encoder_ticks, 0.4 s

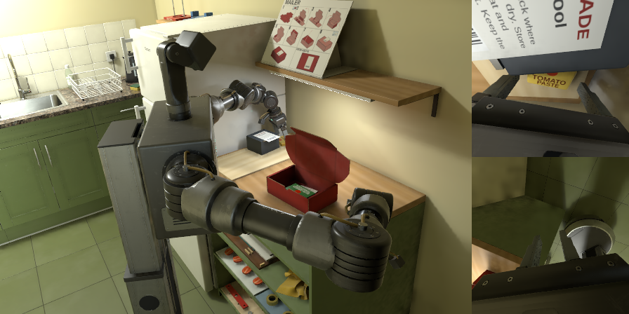R joints 87 43 -100 112 -63 -9 11, 500 -217 55, 13 25 -96, -54 -79 -28, 35. L joints 65 62 -6 3 -62 -46 18, 457 812 46, 25 6 -97, -25 97 0, 110. Torso joints 775. Base. Camera 158 -1030 843, 3 90 -43, 99 -7 -8
3034,2536,905,3327,1333,1946,2171,35,2783,2751,1979,2078,1344,1525,2248,110,775,0,0,2048

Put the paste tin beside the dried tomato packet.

3033,2537,905,3327,1334,1945,2170,35,2723,2740,2072,2094,1387,1496,2194,110,775,0,0,2048
